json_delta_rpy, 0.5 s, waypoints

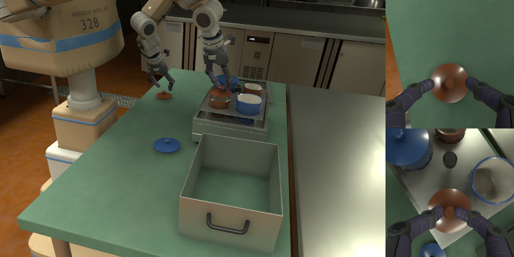R 527 -34 991, 20 28 -94, 81 -58 0, 12, tips 0 -15 145, 0 14 145. L 249 221 852, 12 42 -90, 96 -27 0, 43, tips 0 30 146, 0 -30 146. Base. Camera 642 -928 1343, -19 85 -50, 97 25 6

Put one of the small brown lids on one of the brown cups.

{"right": {"position": {"x": 0.6, "y": -0.8, "z": -9.3}, "rotation": {"roll": 0.2, "pitch": 0.5, "yaw": 0.0}, "grip": 0.00, "thumb": {"thumb_x": 0.0, "thumb_y": 10.8, "thumb_z": -4.7}, "index": {"index_x": 0.0, "index_y": -14.1, "index_z": -6.0}}, "left": {"position": {"x": -0.3, "y": -0.3, "z": 0.2}, "grip": 0.35, "thumb": {"thumb_x": 0.0, "thumb_y": 0.1, "thumb_z": 0.0}, "index": {"index_x": 0.0, "index_y": -0.9, "index_z": -0.1}}, "base": {"forward": 0.1, "left": 0.1, "turn_left": 0.0}}
